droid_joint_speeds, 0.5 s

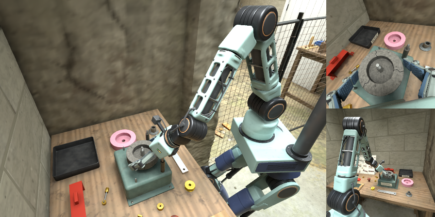R joints -16 22 18 123 -79 43 -54, 535 113 935, 59 -33 -73, -50 -87 -1, 138. Torso joints 306. Base. Camera 474 648 1527, -3 -82 -58, -100 4 0

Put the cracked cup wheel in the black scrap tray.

[0.00, 0.00, 0.00, 0.00, 0.00, 0.00, 0.00, 0.19, 0.000, 0.000, 0.000, 0.000]
